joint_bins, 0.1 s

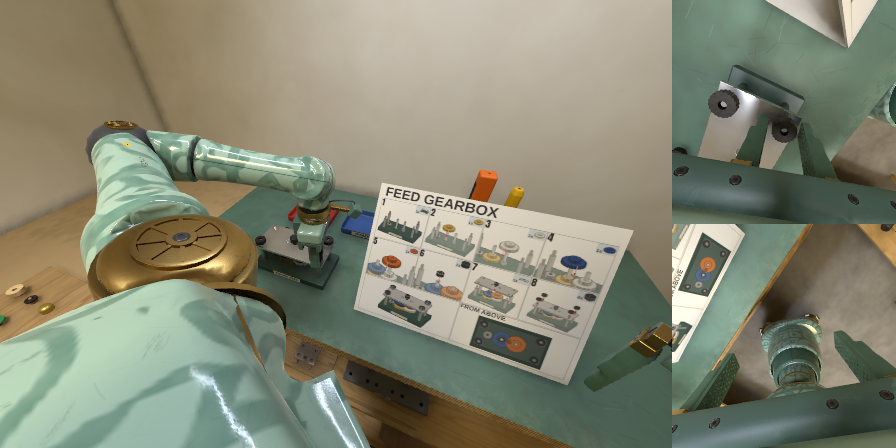R joints 123 18 -96 107 -101 102 -126, 411 -26 249, 0 0 -100, 0 -100 0, 110. L joints 86 108 -91 132 111 -92 -165, 283 458 96, 0 0 -100, -61 -79 0, 35. Torso joints 277. Base. Head 62 39. Camera 131 76 524, 37 69 -63, 88 -47 0

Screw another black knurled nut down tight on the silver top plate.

128 128 128 128 128 128 128 255 126 128 129 128 128 128 171 80 128 128 128 128 128 128
